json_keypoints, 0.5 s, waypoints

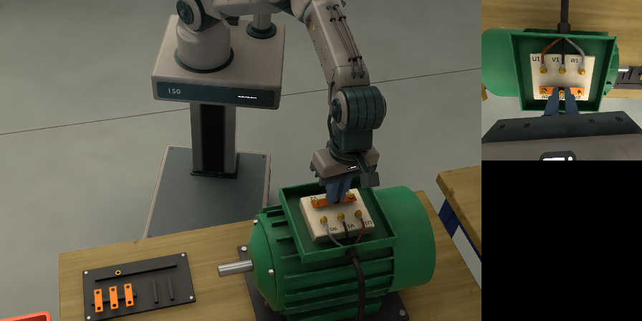R 629 335 290, 0 -2 -100, 44 -90 2, 10. Camera 1323 198 1128, -67 -4 -74, -9 100 3
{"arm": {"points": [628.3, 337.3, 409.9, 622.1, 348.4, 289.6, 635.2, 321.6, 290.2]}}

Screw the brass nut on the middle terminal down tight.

{"arm": {"points": [626.7, 336.9, 410.8, 611.7, 350.4, 290.4, 642.8, 318.2, 291.3]}}
